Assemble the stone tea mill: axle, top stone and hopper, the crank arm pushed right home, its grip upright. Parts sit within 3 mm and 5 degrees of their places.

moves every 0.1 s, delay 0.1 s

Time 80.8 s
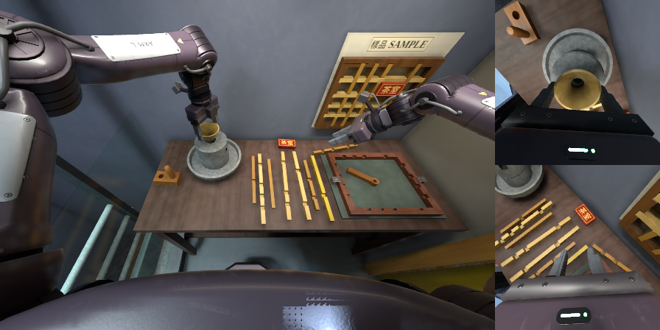C553 R580610364453582533558500582038e624542266 L463607370500600500550500586081e430522304 E500553

hold
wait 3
L498499498
hold
L498499498
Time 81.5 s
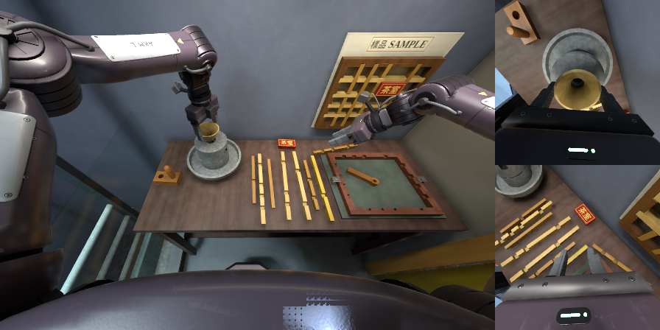C553 R580611364453582533558500582038e624542266 L463607370500600500550500586081e430522304 E500553

hold
hold
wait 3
L499501498
L500503498
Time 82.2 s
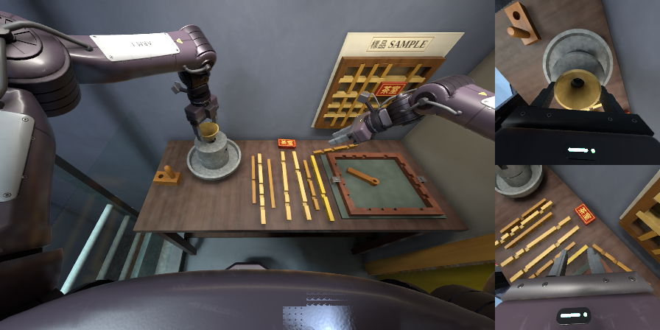C553 R580611364453582533558500582038e624542266 L463607370500600500550500586081e430522304 E500553

L500504498
L500504499
L499505499
L499505498
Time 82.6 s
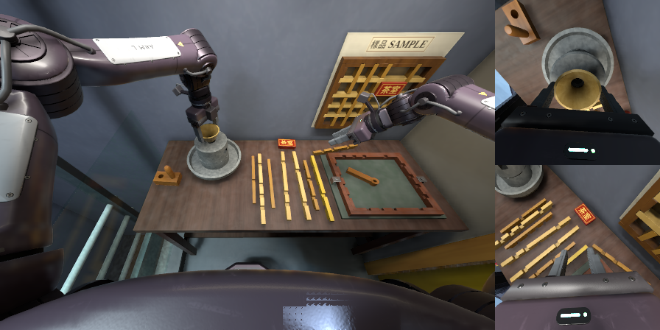C553 R580611364453582533558500582038e624542266 L463609370500600500550500586081e430523304 E500553

L498505498
L498504499
L499504499
L499505499
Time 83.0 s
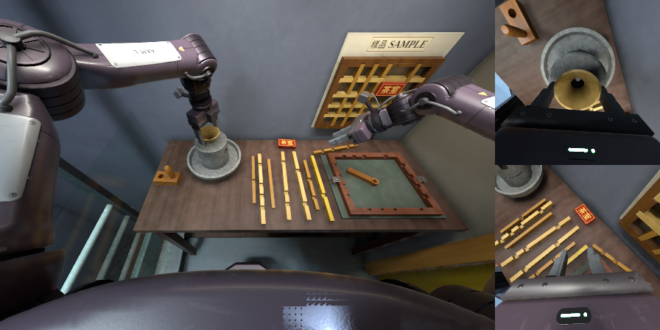C553 R580611364453582533558500582038e624542266 L463611370500600500550500586081e429524304 E500553

hold
L499501498
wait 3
L499501499501500500529
hold
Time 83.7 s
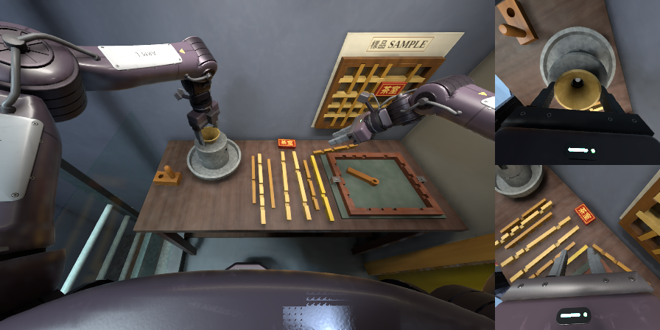C553 R580611364453582533558500582038e624542266 L463613370499600500550500586081e429525305 E500553

L499501499500500500500
hold
hold
hold
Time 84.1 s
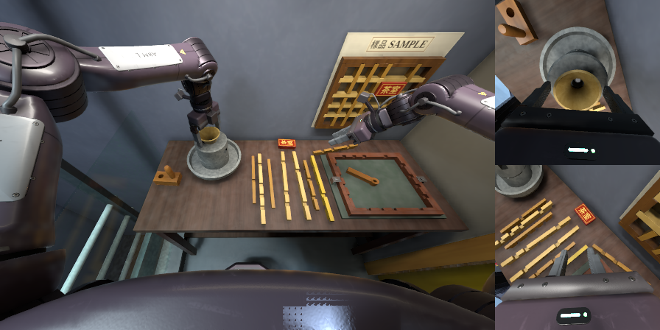C553 R580611364453582533558500582038e624542266 L463613370499600500550500586109e429525305 E500553

hold
hold
hold
R507502496 L499488498500500500466
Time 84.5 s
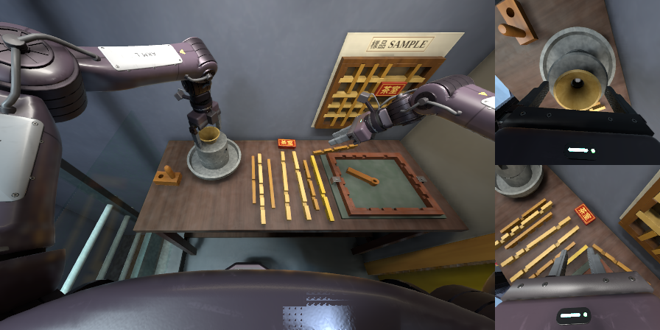C553 R580610364453582533558500582038e624542266 L463613370499600500550500586110e429525305 E500553

R516505492 L497477498500499499500
R528509487 L488472499499496495500
R539512483 L477476500498492490500
R547515479 L466494502497487485500
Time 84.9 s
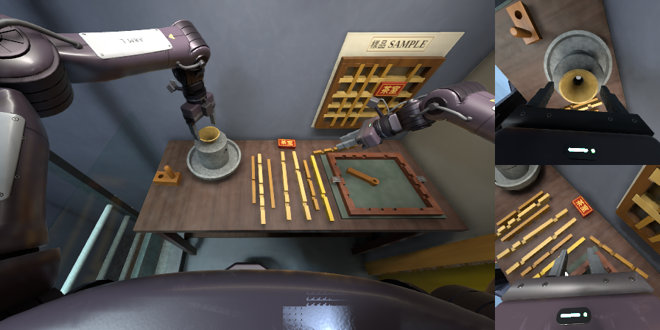C553 R590614360453582533558500582038e625543262 L459604371504600499547499588083e427522303 E500553

R551517478 L459514503496485481500
R552520478 L462530503494484479500
R550524479 L471538503493484480500
R542529482 L484538501493487484500
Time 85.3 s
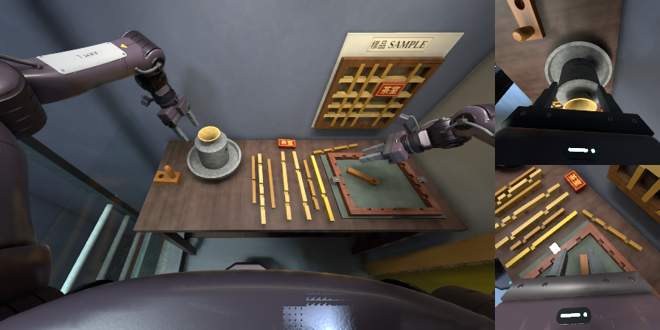C553 R613622351453582533558500582038e628546255 L444611373533594496524496597076e411530300 E500553

R531531486 L496533499494491488500
R516527492e499501509 L508523497497495493500
R505520497 L514514497
R499509499 L509507497
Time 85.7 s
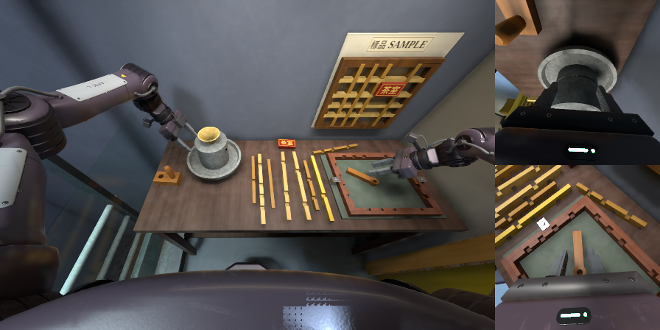C553 R624635347453582533558500582038e628549256 L444625372547588494512500599076e407543301 E500553

R499503498
hold
hold
hold
R499507499
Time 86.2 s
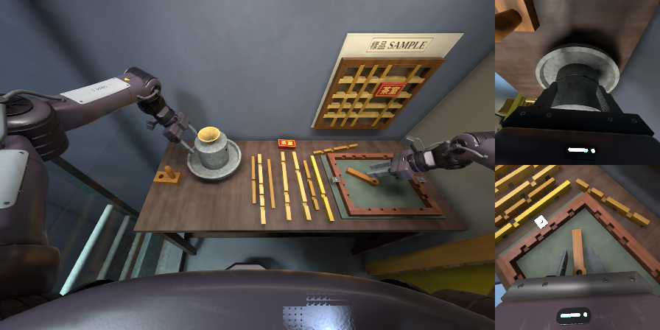C553 R624637347453582533558500582038e628549257 L446626372547588494512500599076e407544301 E500553

R499516499
R499521499
R499521499
R499517498
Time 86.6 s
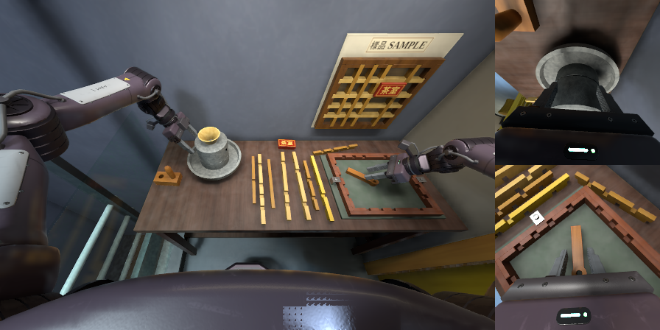C553 R624644347453582533558500582038e627551259 L446626372547588494512500599076e407544301 E500553

R499512499
R499505499
R499500499
hold
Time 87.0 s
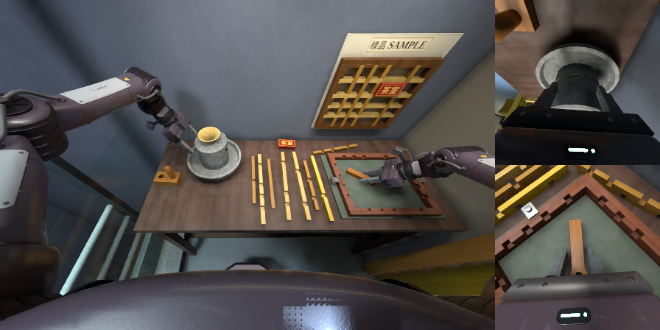C553 R624650347453582533558500582038e626553260 L446626372547588494512500599076e407544301 E500553

R499499499500500500462
hold
hold
hold
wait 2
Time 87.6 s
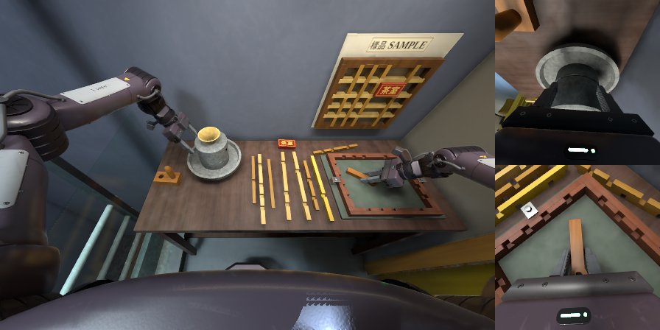C553 R624650347453582533558500582024e626553261 L446626372547588494512500599076e407544301 E500553

hold
hold
R499488499
R497476500
R490465500
